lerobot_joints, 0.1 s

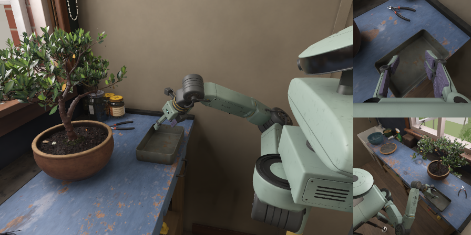R joints 101 96 -55 125 -102 97 61, 602 -312 125, 50 -42 -76, -64 -77 1, 61. Torso joints 555. Camera 381 489 535, 19 -89 -42, -98 -22 1
{"j1.pos": 100.6, "j2.pos": 96.4, "j3.pos": -55.4, "j4.pos": 125.0, "j5.pos": -101.5, "j6.pos": 97.0, "j7.pos": 61.0, "grip.pos": 51, "t1.pos": 555.4}

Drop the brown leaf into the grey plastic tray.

{"j1.pos": 101.5, "j2.pos": 100.4, "j3.pos": -52.4, "j4.pos": 123.6, "j5.pos": -96.5, "j6.pos": 97.7, "j7.pos": 61.2, "grip.pos": 53, "t1.pos": 555.6}
